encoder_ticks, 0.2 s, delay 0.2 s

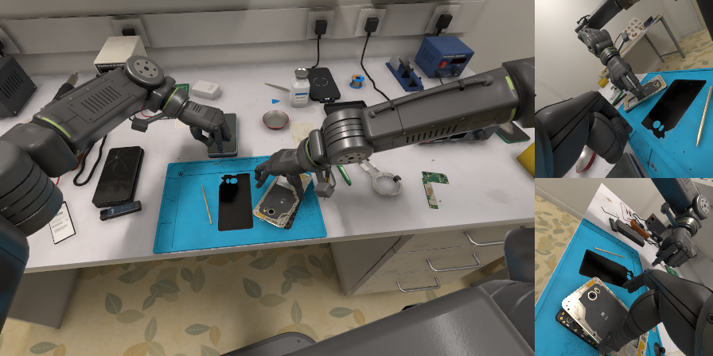R joints 114 58 -133 130 63 -29 33, 424 -140 40, 1 2 -100, 63 78 2, 81, tips 13 -10 103, 19 87 105, 5 87 105, -8 33 55, -18 33 50. L joints 82 9 -89 45 138 -81 -90, 548 -39 72, -14 -24 -96, 47 84 -27, 0, tips 17 -37 67, 15 -41 105, 5 -36 62, -8 -34 55, -18 -32 50. Torso joints 590. Base. Head -17 52. Camera 126 -23 493, 58 -18 -79, -29 -96 0
3341,2702,530,3522,2767,1713,2426,81,13,-10,103,19,87,105,5,87,105,-8,33,55,-18,33,50,2982,2145,1035,2556,3617,1128,1020,0,17,-37,67,15,-41,105,5,-36,62,-8,-34,55,-18,-32,50,590,0,0,2048,1856,2641

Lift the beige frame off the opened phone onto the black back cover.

3314,2709,547,3531,2708,1686,2489,81,13,-10,104,20,89,104,5,90,106,-8,33,55,-18,33,50,2982,2145,1035,2556,3617,1128,1020,0,17,-37,67,15,-41,105,5,-36,62,-8,-34,55,-19,-32,51,590,0,0,2048,1855,2641
